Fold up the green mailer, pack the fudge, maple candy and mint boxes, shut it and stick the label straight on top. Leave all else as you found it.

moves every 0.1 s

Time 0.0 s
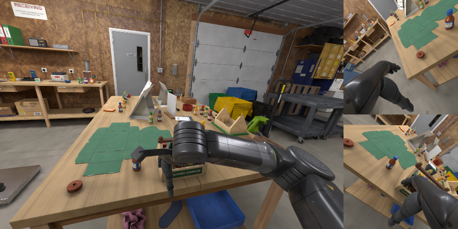C520 R498583331500600500469500595096t515488623i521606624m504606625r487607622l472604602e583556314 L397577295500600500531500405096t515512623i521394624m504394625r487393622l472396602e368569215 E482510

R501499499 L501499499
R501496499 L501496499
R501489498e497502499 L501489498e502496502
R501480498501500500500e495500497 L502480498501500500500e504490502
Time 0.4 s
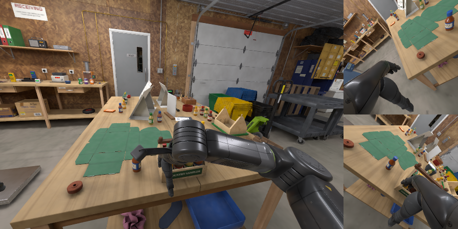C519 R498583331500600500469500595096t515488623i521606624m504606625r487607622l472604602e582558315 L397576296500600500531500405096t515512623i521394624m504394625r487393622l472396602e368570216 E482510

R501473498e494495495 L502472498e506484502
R502470498e494490494 L501469498e506480504
R501471499e495487494 L501471499500500501500e506479504
R501474500e496486494 L501474500e505480502
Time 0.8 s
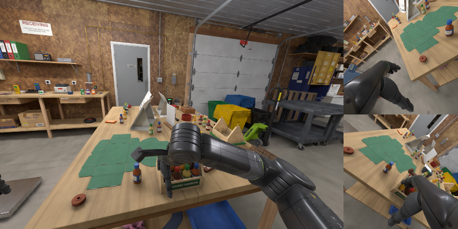C517 R496583338500600501469499595096t515488623i521606624m504606625r487607622l472604602e577566320 L394577302500600501531501405096t515512623i521394624m504394625r487393622l472396602e368575224 E482510

R501477501e497486494 L501477500e505481501
R501479500e498487494 L501478500e504481499
R501479500e497487494 L501479500e504481500
R501478499e496487494 L501477500500500500500e505481501
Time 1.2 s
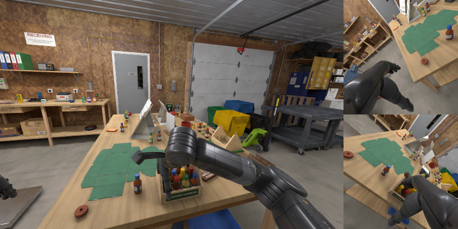C514 R494585343500600500469500595096t515488623i521606624m504606625r487607622l472604602e574571323 L393579308500600501531501405096t515512623i521394624m504394625r487393622l472396602e368578229 E482510

R500478500e495488494 L501477500e505481501
R500481500e495490494 L501480500e505482500
R501487500e496495494 L501487500499500500500e504486499
Re496503496 Le503495500
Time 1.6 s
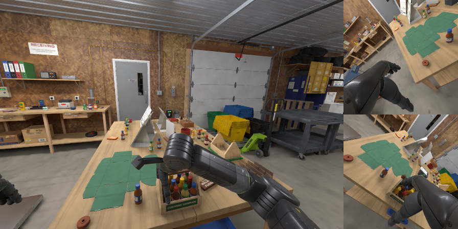C513 R493589348500600500469500595096t515488623i521606624m504606625r487607622l472604602e571577325 L391582312500600500531500405096t515512623i521394624m504394625r487393622l472396602e368581233 E482510

R501499500499500500500 L501498500
hold
hold
hold
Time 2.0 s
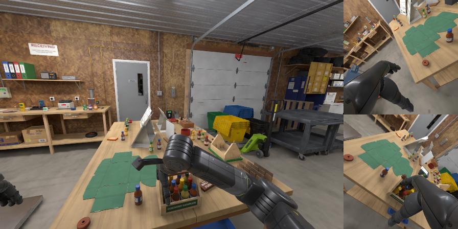C513 R493590348500600499469501595096t515488623i521606624m504606625r487607622l472604602e570579324 L391583312500600500531500405096t515512623i521394624m504394625r487393622l472396602e369581234 E482510

hold
E506502
E525507
E553515
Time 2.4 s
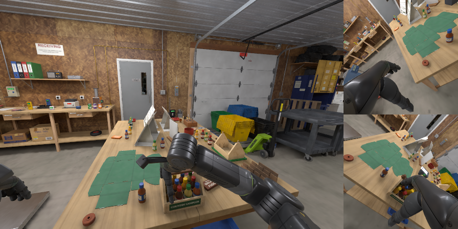C513 R499589348500600500474501597096t515488623i521606624m504606625r487607622l472604602e574578321 L395582317500600500526500404096t515512623i521394624m504394625r487393622l472396602e369581240 E485511

E586524
E615533
E639540
E655545
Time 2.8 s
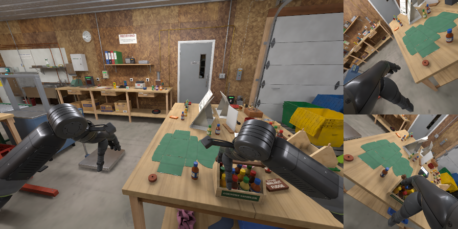C521 R555586335500600499521501598096t515488623i521606624m504606625r487607622l472604602e610575276 L449579355500600500479500402096t515512623i521394624m504394625r487393622l472396602e390578299 E512519

E662546
E659545
E645541
E624536
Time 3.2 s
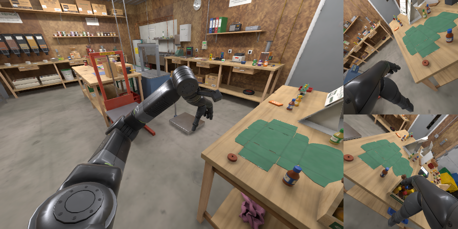C531 R610582279500600500577501564096t515488623i521606624m504606625r487607622l472604602e617571199 L538575360500600500424500435096t515512623i521394624m504394625r487393622l472396602e457573351 E550530

E595527
E561518
hold
hold
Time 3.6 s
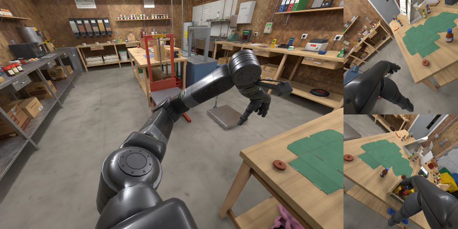C535 R620580249500600500591501542096t515488623i521606624m504606625r487607622l472604602e605570169 L572573345500600500409500458096t515512623i521394624m504394625r487393622l472396602e492572358 E565534

hold
hold
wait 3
E490501
E467505
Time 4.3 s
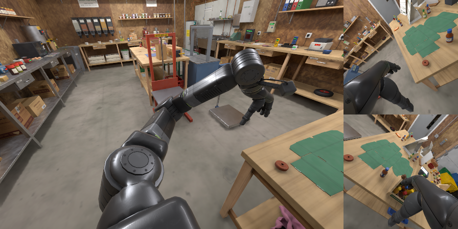C535 R620580249500600500591501542096t515488623i521606624m504606625r487607622l472604602e605570169 L572573345500600500409500458096t515512623i521394624m504394625r487393622l472396602e492572358 E566535

E434511
E401517
E373522
E355525
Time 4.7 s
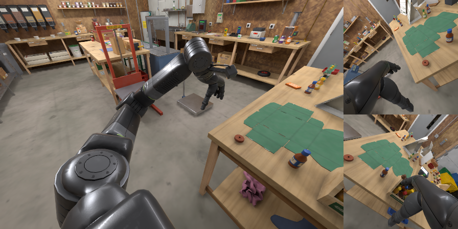C539 R606579288500600500572501570096t515488623i521606624m504606625r487607622l472604602e619568209 L529572364500600500429500430096t515512623i521394624m504394625r487393622l472396602e449570349 E546538

E350526
E357525
E378521
E408516
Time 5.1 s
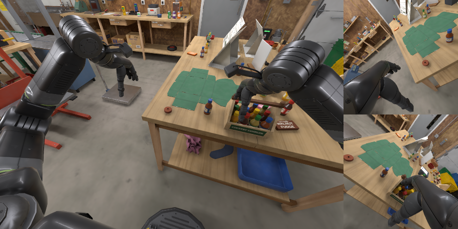C546 R552576340500600499519501598096t515488623i521606624m504606625r487607622l472604602e609566282 L446569358500600500481500402096t515512623i521394624m504394625r487393622l472396602e389568300 E511544

E444510
hold
hold
hold
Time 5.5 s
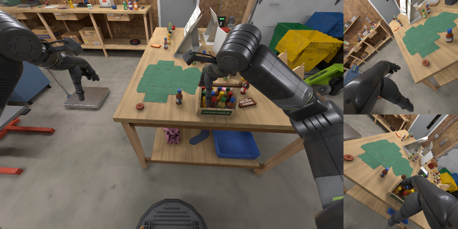C548 R530576348500600500500500600096t515488623i521606624m504606625r487607622l472604602e597565302 L423569346500600500500500400096t515512623i521394624m504394625r487393622l472396602e377567278 E500546

hold
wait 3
B500503498
B500508495
B500514490
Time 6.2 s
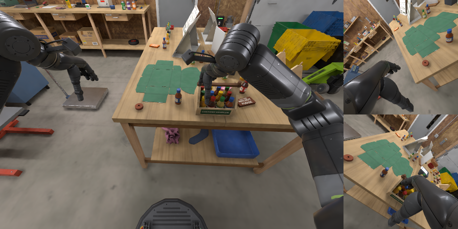C548 R530576348500600499500501600096t515488623i521606624m504606625r487607622l472604602e595565303 L422569345500600500501500400096t515512623i521394624m504394625r487393622l472396602e376567277 E500546

B499520487
B499526483
B500531479
B500536476
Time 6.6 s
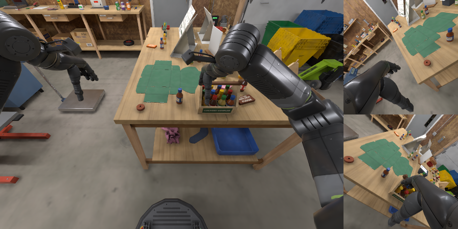C548 R530576349500600500500500600096t515488623i521606624m504606625r487607622l472604602e596565303 L422569345500600500501500400096t515512623i521394624m504394625r487393622l472396602e377567278 E500546

B500542472
R499499499 B500546469
B500550466
B500555463
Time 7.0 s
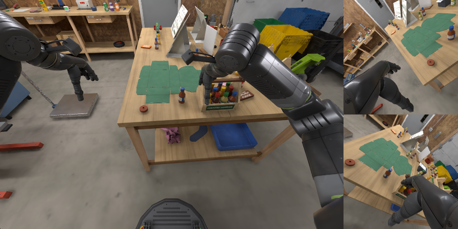C548 R530576349500600499500501600096t515488623i521606624m504606625r487607622l472604602e596565303 L422569345500600500501500400096t515512623i521394624m504394625r487393622l472396602e377567278 E500546

B500558461
B500561459
B500563458
B500567455
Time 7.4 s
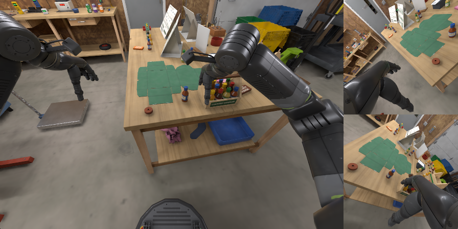C548 R530576349500600500500500600096t515488623i521606624m504606625r487607622l472604602e596565303 L422569346500600500501500400096t515512623i521394624m504394625r487393622l472396602e377567278 E500546

B501568454
B501570453
B501571453
B500571452
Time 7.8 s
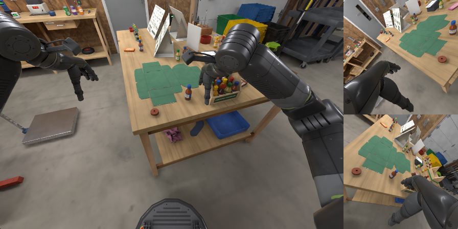C548 R530576349500600500500500600096t515488623i521606624m504606625r487607622l472604602e596565303 L422569346500600500501500400096t515512623i521394624m504394625r487393622l472396602e377567278 E500546

B501571452
B501570453
B501569454
B500567455
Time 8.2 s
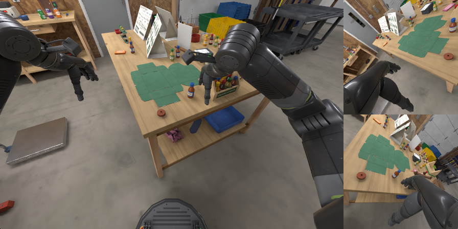C548 R530576349500600500500500600096t515488623i521606624m504606625r487607622l472604602e596565303 L422569346500600500501500400096t515512623i521394624m504394625r487393622l472396602e377567278 E500546

B500564457
B500562458
B501559461
B500554464
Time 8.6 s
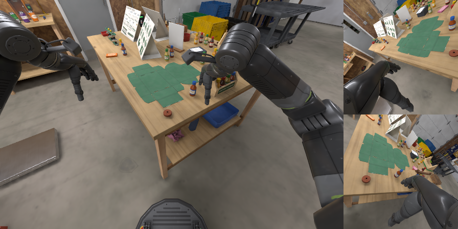C548 R530575349500600500500500600096t515488623i521606624m504606625r487607622l472604602e597565303 L423569346500600500501500400096t515512623i521394624m504394625r487393622l472396602e378567278 E500546

B500550466
B500546469
B500541472
B500537475
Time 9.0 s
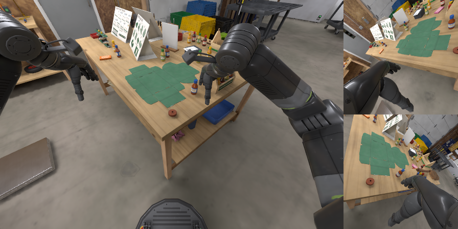C548 R530576349500600500500500600096t515488623i521606624m504606625r487607622l472604602e597565302 L423569345500600500501500400096t515512623i521394624m504394625r487393622l472396602e378567278 E500546

B500532479
B499526483
B499520486
B500514490
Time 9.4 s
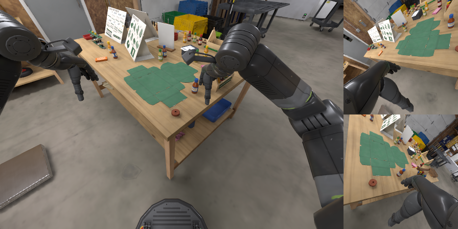C548 R531576348500600499500501600096t515488623i521606624m504606625r487607622l472604602e598565302 L423569345500600500501500400096t515512623i521394624m504394625r487393622l472396602e378567278 E500546

B500509494
hold
B500504498
B502508495
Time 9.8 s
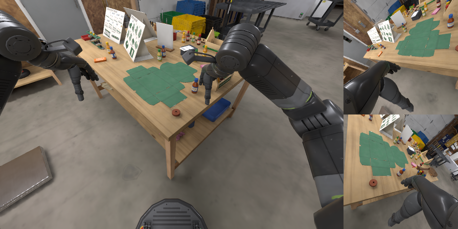C548 R530576348500600499500501600096t515488623i521606624m504606625r487607622l472604602e596565302 L423569345500600500501500400096t515512623i521394624m504394625r487393622l472396602e377567278 E500546

B503514491
B504519488
B505525485
B507530482
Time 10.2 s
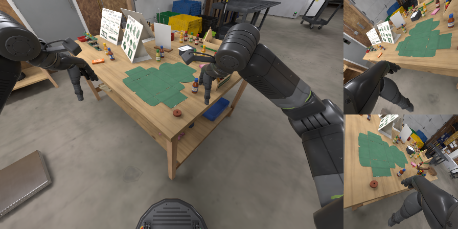C548 R530576349500600500500500600096t515488623i521606624m504606625r487607622l472604602e596565303 L422569346500600500501500400096t515512623i521394624m504394625r487393622l472396602e377567278 E500546

B508534479
B509539475
B510543473
B511547470
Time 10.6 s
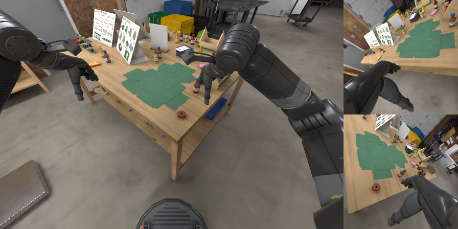C548 R530576349500600500500500600096t515488623i521606624m504606625r487607622l472604602e596565303 L422569346500600500501500400096t515512623i521394624m504394625r487393622l472396602e377567278 E500546

B512550468
B513555465
B514558464
B514560462
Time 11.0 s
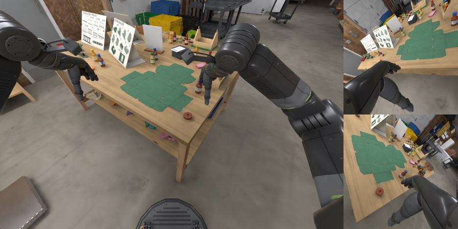C548 R530576349500600500500500600096t515488623i521606624m504606625r487607622l472604602e596565303 L422569346500600500501500400096t515512623i521394624m504394625r487393622l472396602e377567278 E500546

B515564460
B516566458
B516568458
B516568458
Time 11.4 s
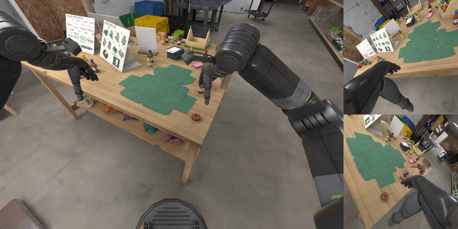C548 R530576349500600500500500600096t515488623i521606624m504606625r487607622l472604602e596565303 L422569346500600500501500400096t515512623i521394624m504394625r487393622l472396602e377567278 E500546

B517569457
B518569456
B517569456
B517570455
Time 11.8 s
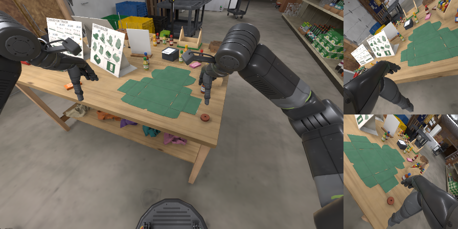C548 R530576349500600500500500600096t515488623i521606624m504606625r487607622l472604602e596565303 L422569346500600500501500400096t515512623i521394624m504394625r487393622l472396602e377567278 E500546

B517569457
B517568458
B516567458
B516565459
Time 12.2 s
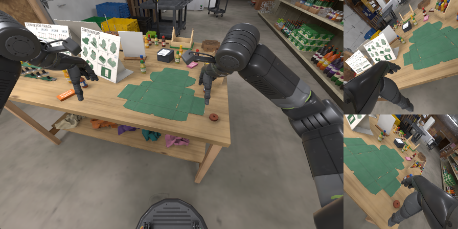C548 R530576349500600500500500600096t515488623i521606624m504606625r487607622l472604602e597565303 L423569346500600500501500400096t515512623i521394624m504394625r487393622l472396602e378567278 E500546

B515563460
B514559463
B513557464
B513553466
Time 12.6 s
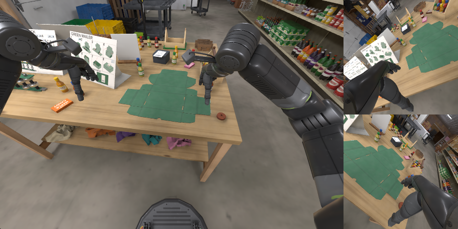C548 R530576349500600500500500600096t515488623i521606624m504606625r487607622l472604602e597565302 L423569345500600500501500400096t515512623i521394624m504394625r487393622l472396602e378567278 E500546

B512549469
B511546472
B509542474
B508537477
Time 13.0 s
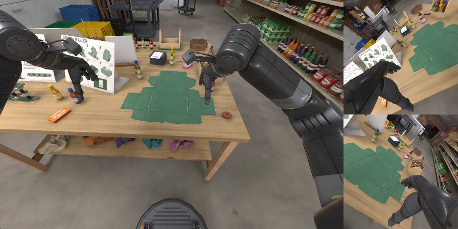C548 R530576348500600499500501600096t515488623i521606624m504606625r487607622l472604602e597565302 L423569345500600500501500400096t515512623i521394624m504394625r487393622l472396602e378567278 E500546

B507532479
B506527483
B505522486
B504517489
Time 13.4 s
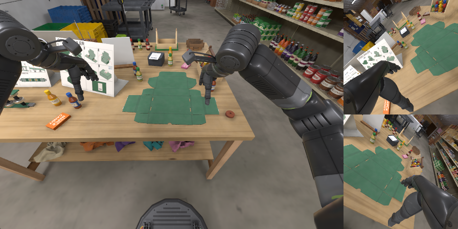C548 R530576348500600500500500600096t515488623i521606624m504606625r487607622l472604602e597565302 L423569345500600500501500400096t515512623i521394624m504394625r487393622l472396602e378567278 E500546

B503512493
B501506497
hold
hold
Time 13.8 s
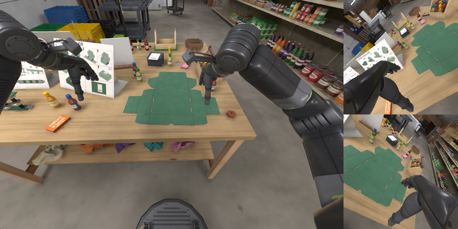C548 R530576348500600499500501600096t515488623i521606624m504606625r487607622l472604602e597565302 L423569345500600500501500400096t515512623i521394624m504394625r487393622l472396602e378567278 E500546

hold
hold
hold
hold
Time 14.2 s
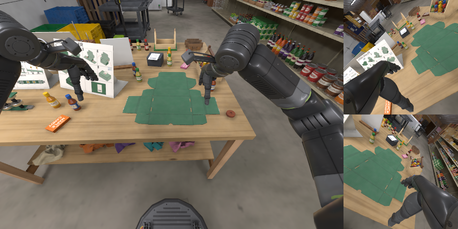C548 R530576348500600499500501600096t515488623i521606624m504606625r487607622l472604602e596565303 L422569345500600500501500400096t515512623i521394624m504394625r487393622l472396602e377567278 E500546

hold
hold
R500480498492501513500e507485498 L498503514505502503500
R498461497485503525500e513474496 L495509530510504505500
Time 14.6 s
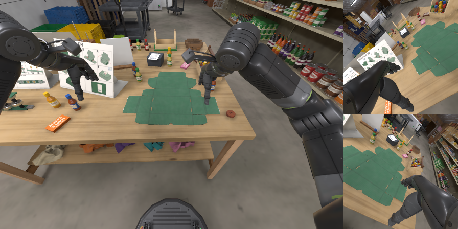C548 R529574348495600496500504600096t515488623i521606624m504606625r487607622l472604602e597563302 L422569347499600502500502400096t515512623i521394624m504394625r487393622l472396602e377568278 E500546

R499446495481502532500e513476495 L493512539512505508500
R501446490482499533500e509489495 L492512539513505509500
R506445486485494532500 L490512538513505511500
R512447481488491530500 L488512537514505512500
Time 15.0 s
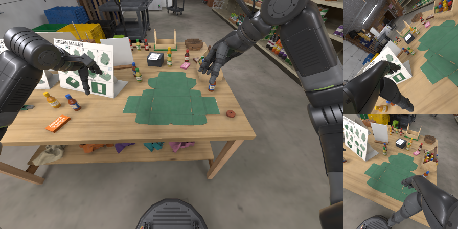C548 R528552344454585472492527596096t515488623i521606624m504606625r487607622l472604602e601557300 L418575364488598518492517402096t515512623i521394624m504394625r487393622l472396602e379571278 E500546

R520452478493487528500 L486512535513504514500
R527457475498484526500 L483510535513503515500
R535468471507482522500 L479507533512499515500
R541479468515481518500 L475503530510495514500
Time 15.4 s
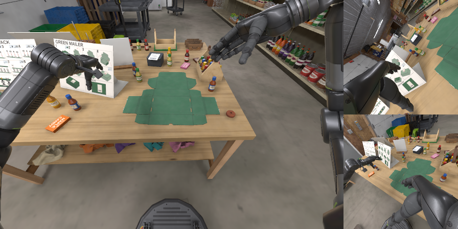C548 R537535334436564458463522590096t515488623i521606624m504606625r487607622l472604602e608561295 L410579378470589534484531406096t515512623i521394624m504394625r487393622l472396602e381574279 E500546

R544496469524483511500 L472494520506486508500
R544511472531485503500 L472487511503479500500
R539525478535489494500 L477483501500474492500
R533533486535492488500 L483484494498474487500
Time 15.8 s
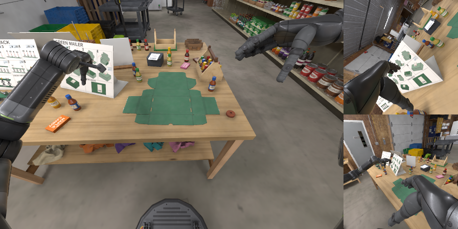C548 R554538324439574472444485582096t515488623i521606624m504606625r487607622l472604602e618572281 L399575384460587529507534406096t515512623i521394624m504394625r487393622l472396602e384574284 E500546

R527538497533496483500 L491487489496476485500
R524542508530498479500 L495489487495477483500
R521541520525502478500 L503493487493479481500
R519538529519504481500 L509497488491481480500
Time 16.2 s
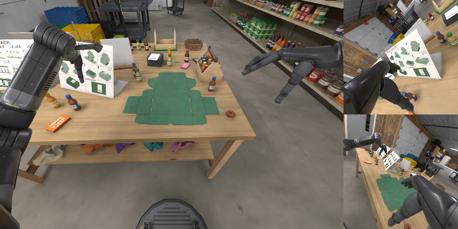C548 R565555329461592505436469570096t515488623i521606624m504606625r487607622l472604602e623579269 L397572379475596512543522412096t515512623i521394624m504394625r487393622l472396602e390571291 E500546

R517535536513507485500 L519504493488486480500
R514533542507510489500 L526511499486491481500
R511531545502512493500 L531518507487499484500e523495518
R508530547499512496500e486511517 L531522512489505488500
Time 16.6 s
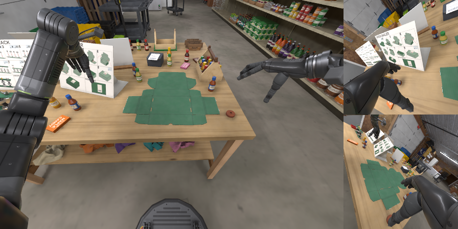C548 R571568345478596520440471574096t515488623i521606624m504606625r487607622l472604602e622583269 L408576378500600493556494418096t515512623i521394624m504394625r487393622l472396602e398569299 E500546

R505532548497513498500e479514523 L530526516492509491500
R501533548495514500500e477513525 L529527518494511494500
R497533546493515501500e477509525 L527528519497513496500
R493534544492515501500 L525529518498513497500
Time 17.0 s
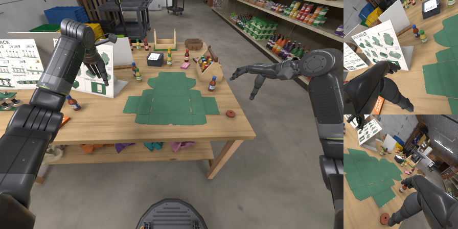C548 R573582364482597516454477585096t515488623i521606624m504606625r487607622l472604602e613587277 L420587384508598483543481412096t515512623i521394624m504394625r487393622l472396602e407570303 E500546

R489536544491515500500 L524531518499514498500
R485537543490515500500 L524531518500514498500
R482538540490515499500 L523532518502514499500
R479538538490515498500 L522533517503514500500
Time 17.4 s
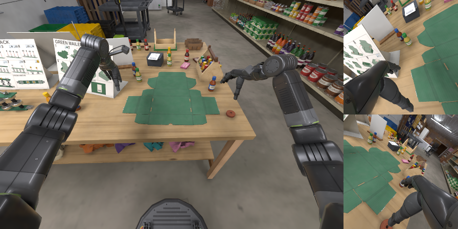C548 R568598380485599506472490595096t515488623i521606624m504606625r487607622l472604602e602588288 L429600392507598480525479405096t515512623i521394624m504394625r487393622l472396602e414572306 E500546

R476539536491515496500 L521533515503514501500
R473539534491515494500 L521533515504514501500
R470540533492516491500 L521535514504514501500
R471536530493516489500 L519533512504513502500
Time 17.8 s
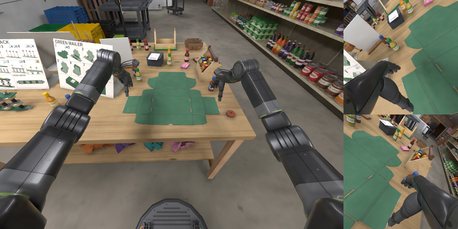C548 R559614394493600495491504599096t515488623i521606624m504606625r487607622l472604602e586587300 L438614399502599483506483402096t515512623i521394624m504394625r487393622l472396602e421575307 E500546

R479523519496511491500 L512521507503508501500
R490507507 L504507502
L500499499
L501498498501500500500
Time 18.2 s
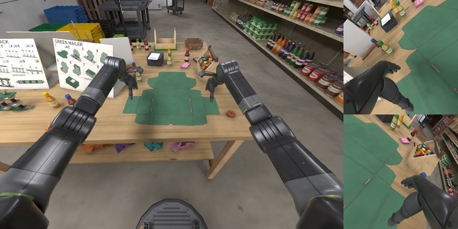C548 R555620399500600491501509600096t515488623i521606624m504606625r487607622l472604602e577584304 L441619401500599486499486401096t515512623i521394624m504394625r487393622l472396602e425577307 E500546

hold
hold
hold
R499498499 L499497498
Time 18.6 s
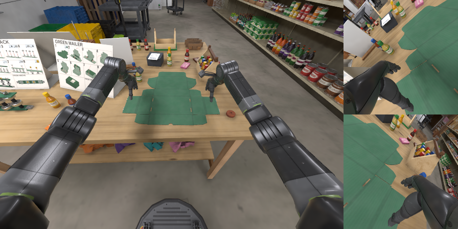C548 R554620399500600492501508600096t515488623i521606624m504606625r487607622l472604602e577584304 L441620401500599486499486401096t515512623i521394624m504394625r487393622l472396602e424577307 E500546

R499497498
hold
hold
hold
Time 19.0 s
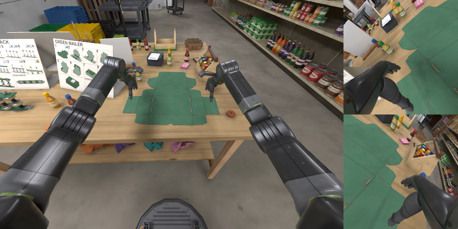C548 R554620399500600492501508600096t515488623i521606624m504606625r487607622l472604602e577584304 L441619401500599486499486401096t515512623i521394624m504394625r487393622l472396602e424577307 E500546

R500511497 L500511497
R499522495 L500522495
R500523494 L500523494
R500513497 L500513496
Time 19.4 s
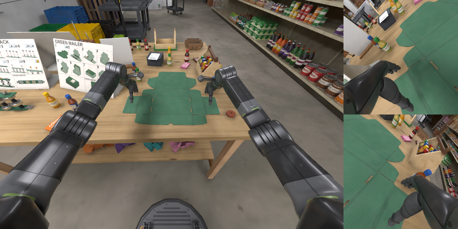C548 R554627397500600491501509600096t515488623i521606624m504606625r487607622l472604602e577587303 L441626400500599486499486401096t515512623i521394624m504394625r487393622l472396602e424581306 E500546

R500508497 L500508497
R500508497 L500507497
L500505498
hold
